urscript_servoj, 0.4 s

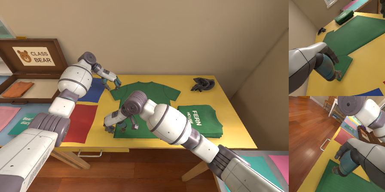R joints 56 18 -54 110 54 -78 -25, 512 153 796, 1 0 -100, 1 100 0, 32, tips 21 32 153, 30 84 154, 6 85 154. L joints 72 21 -20 56 66 -94 -82, 840 237 798, 1 0 -100, 0 100 0, 32, tips 22 -32 153, 30 -84 155, 6 -84 155. Torso joints 465. Base. Head 0 48. Camera 202 0 1423, 67 0 -74, 0 -100 0
servoj([0.9718, 0.3090, -0.9469, 1.9261, 0.9341, -1.3595, -0.4373]) # right
rq_move(186) # right
set_thumb([0.021, 0.032, 0.153]) # right
set_index([0.030, 0.084, 0.154]) # right
set_middle([0.006, 0.085, 0.154]) # right
servoj([1.2518, 0.3602, -0.3546, 0.9802, 1.1532, -1.6385, -1.4273]) # left
rq_move(186) # left
set_thumb([0.022, -0.032, 0.153]) # left
set_index([0.030, -0.084, 0.155]) # left
set_middle([0.006, -0.084, 0.155]) # left
set_torso([0.465])
set_base([0.000, 0.000, 0.0000])
set_head([0.0015, 0.8374])

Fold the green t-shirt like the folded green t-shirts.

servoj([0.9622, 0.3108, -0.9517, 1.9170, 0.9275, -1.3456, -0.4465]) # right
set_thumb([0.022, 0.031, 0.153]) # right
servoj([1.2480, 0.3563, -0.3564, 0.9651, 1.1494, -1.6254, -1.4392]) # left
rq_move(185) # left
set_thumb([0.022, -0.031, 0.153]) # left
set_middle([0.006, -0.084, 0.154]) # left
set_head([0.0038, 0.8374])
